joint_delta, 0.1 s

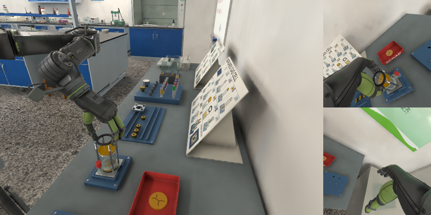R joints 117 37 -76 94 82 -98 56, 502 -148 423, 0 0 -100, 100 0 0, 96, tips 15 -12 123, 21 106 124, 4 106 125, -13 107 122, -28 104 102. L joints 86 63 -92 127 48 -81 82, 458 258 134, 1 2 -100, -97 -26 -2, 45, tips 15 -17 124, 24 -77 126, 6 -77 125, -10 -41 58, -22 -41 52. Torso joints 449. Base. Camera 787 -55 467, -38 79 -48, 90 44 1

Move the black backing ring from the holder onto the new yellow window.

L496501499500495502502485t500493499i499503499m500503500r500500500l500500500 B500500500
